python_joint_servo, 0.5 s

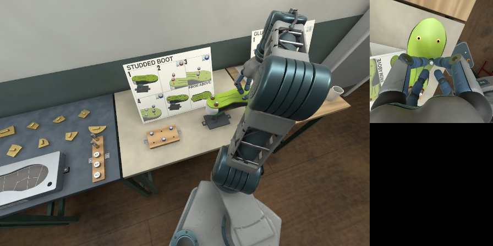R joints -44 38 8 95 -1 78 173, 537 150 1014, 0 0 -100, -97 -23 0, 27, tips 0 -23 157, 22 0 157, 0 23 158, -21 0 157. Torso joints 535. Base. Head 25 57. Camera 3 193 1493, 49 23 -84, 43 -90 0
arm.servo_j([-0.762, 0.669, 0.134, 1.652, -0.016, 1.353, 3.017])
arm.gripper.move(0.027)
arm.move_thumb(0.000, -0.023, 0.157)
arm.move_index(0.022, 0.000, 0.157)
arm.move_middle(0.000, 0.023, 0.158)
arm.move_ring(-0.021, 0.000, 0.157)
torso.move(0.535)
base.move(0.000, 0.000, 0.000)
head.move(0.442, 1.003)

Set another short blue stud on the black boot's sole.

arm.servo_j([-0.760, 0.667, 0.134, 1.648, -0.016, 1.360, 3.017])
arm.gripper.move(0.050)
arm.move_thumb(0.000, -0.041, 0.160)
arm.move_index(0.042, 0.000, 0.161)
arm.move_middle(0.000, 0.041, 0.161)
arm.move_ring(-0.044, 0.000, 0.161)
